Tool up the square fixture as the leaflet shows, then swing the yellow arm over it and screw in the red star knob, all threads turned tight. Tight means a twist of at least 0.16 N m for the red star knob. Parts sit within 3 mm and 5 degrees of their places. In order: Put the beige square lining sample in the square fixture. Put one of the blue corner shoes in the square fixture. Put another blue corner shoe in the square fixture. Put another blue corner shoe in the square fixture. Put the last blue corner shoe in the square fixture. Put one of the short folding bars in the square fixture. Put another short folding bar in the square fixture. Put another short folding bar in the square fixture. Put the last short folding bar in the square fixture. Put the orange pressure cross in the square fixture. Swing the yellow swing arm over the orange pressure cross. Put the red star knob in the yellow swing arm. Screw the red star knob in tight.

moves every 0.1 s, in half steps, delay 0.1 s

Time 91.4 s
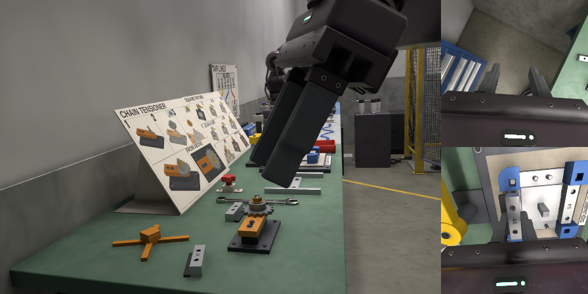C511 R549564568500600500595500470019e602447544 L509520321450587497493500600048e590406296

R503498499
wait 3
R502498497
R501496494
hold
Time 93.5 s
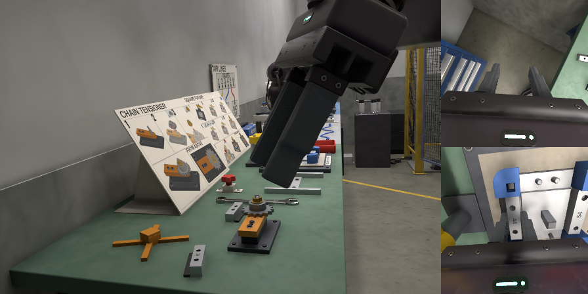C511 R550574568500600500595500470019e595449545 L509520321450587497493500600048e590406296

R501500498
hold
hold
R503500499500500500510
R503500499500500500507
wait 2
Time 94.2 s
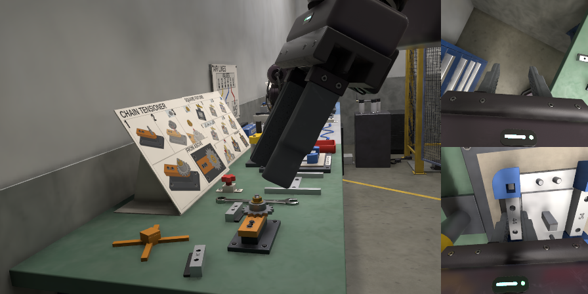C511 R550574568500600500595500470023e595449545 L509520321450587497493500600048e590406296

hold
R501498498
R501492498
R501484498
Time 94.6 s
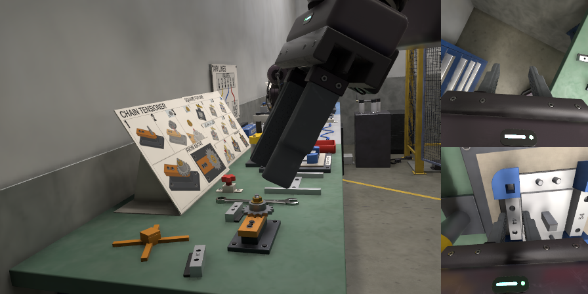C511 R549574568500600500595500470026e595449545 L509520321450587497493500600048e590406296

R501468498
R503446495
R495436476502500501500
R482436449503498502500
